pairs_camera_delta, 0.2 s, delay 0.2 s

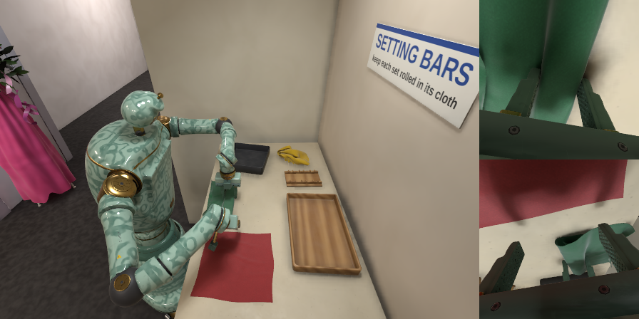R -55 255 932, 8 35 94, -100 -2 9, 90. L -47 168 1112, 4 82 57, 100 1 -9, 45. Base. Camera 786, -5 -82 -57

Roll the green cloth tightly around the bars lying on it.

R: position x=+0 y=+0 z=+0 | L: position x=+0 y=+0 z=+1 grip=-3 | base forward=+0 left=+0 turn_left=+0.0
